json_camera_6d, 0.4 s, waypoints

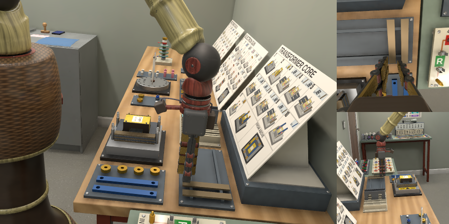R 46 147 775, -9 91 40, -4 40 -92, 23. Base. Camera 498, 9 -91 -41
{"arm": {"position": [0.046, 0.147, 0.775], "rotation": [0.995, 0.095, -0.002, -0.040, 0.399, -0.916], "gripper": 0.023}, "base": [0.000, 0.000, 0.000]}

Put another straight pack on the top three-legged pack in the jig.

{"arm": {"position": [0.045, 0.168, 0.784], "rotation": [0.995, 0.095, -0.003, -0.041, 0.399, -0.916], "gripper": 0.023}, "base": [0.000, 0.000, 0.000]}
